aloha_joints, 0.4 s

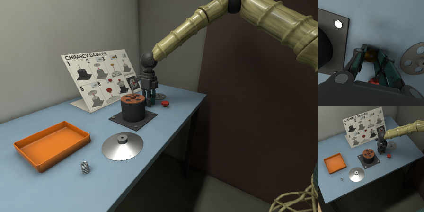R joints 133 43 19 97 122 53 44, 752 -442 18, 0 0 -100, -36 -93 0, 30. Torso joints 559. Camera 570 289 375, 15 -88 -45, -98 -18 3
[2.318, 0.753, 0.326, 1.694, 2.130, 0.925, 0.774, 0.27, 0.559]

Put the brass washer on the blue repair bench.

[2.318, 0.754, 0.326, 1.695, 2.129, 0.923, 0.774, 0.50, 0.559]
